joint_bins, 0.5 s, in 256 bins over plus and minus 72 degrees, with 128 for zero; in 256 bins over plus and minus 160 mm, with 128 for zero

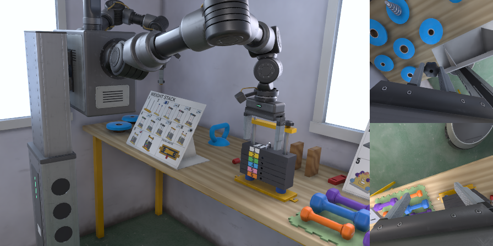R joints -13 109 8 117 -76 14 122, 354 -550 1015, 0 0 -100, 0 100 0, 110. L joints 127 36 -128 101 -71 26 -64, 530 324 1073, 0 0 -100, -56 -83 0, 35. Torso joints 743. Base. Camera -393 -1207 1308, 56 79 -25, 82 -57 3

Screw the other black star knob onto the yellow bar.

128 128 128 128 128 128 128 255 127 115 124 116 134 136 65 58 128 128 128 128
